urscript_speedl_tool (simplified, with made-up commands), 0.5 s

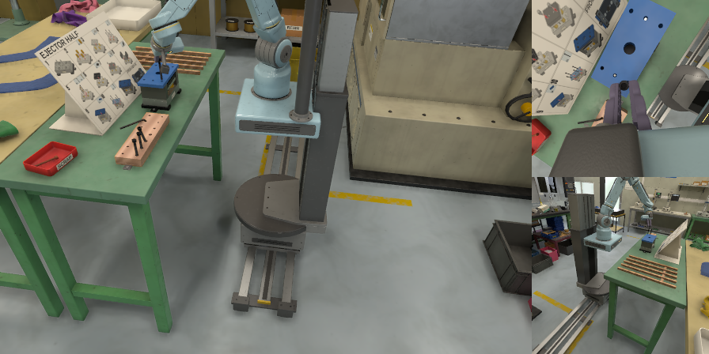R -358 573 1350, -33 79 52, 84 0 54, 11. Base. Camera 1597, 3 63 78, 100 -4 0

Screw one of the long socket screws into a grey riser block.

speedl(in_tool([-0.016, 0.000, 0.020, 0.00, 0.00, 0.00]), a=5)
rq_move(255)
set_base([0.000, 0.000, 0.000])
